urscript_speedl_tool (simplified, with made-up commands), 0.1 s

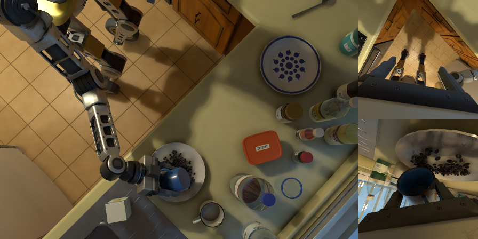R -11 970 -86, 84 49 -23, -4 48 88, 73. L -53 736 458, 0 100 0, -31 0 -95, 110. Camera 1046, 0 99 12, 100 0 0

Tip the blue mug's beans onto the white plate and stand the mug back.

right: speedl(in_tool([-0.061, -0.009, 0.096, 0.00, -0.11, 0.09]), a=5)
right: rq_move(108)
left: speedl(in_tool([0.000, 0.000, 0.000, 0.00, 0.00, 0.00]), a=5)
left: rq_move(0)
